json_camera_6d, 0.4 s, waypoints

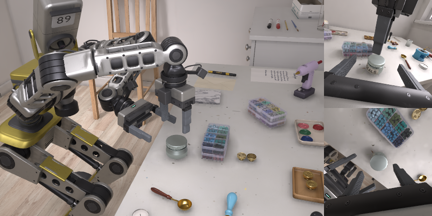R 37 40 932, 4 87 49, 64 35 -68, 78. L -5 59 978, 79 41 -45, -60 41 -69, 110. Camera 593, -4 -87 -48
{"right": {"position": [0.037, 0.040, 0.932], "rotation": [0.767, -0.338, 0.545, 0.640, 0.351, -0.683], "gripper": 0.078}, "left": {"position": [-0.005, 0.059, 0.978], "rotation": [0.102, -0.814, -0.572, -0.600, 0.408, -0.688], "gripper": 0.110}}

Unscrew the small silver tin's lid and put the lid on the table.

{"right": {"position": [0.037, 0.052, 0.938], "rotation": [0.767, -0.337, 0.546, 0.640, 0.351, -0.683], "gripper": 0.078}, "left": {"position": [-0.004, 0.070, 0.984], "rotation": [0.102, -0.814, -0.572, -0.599, 0.408, -0.689], "gripper": 0.110}}
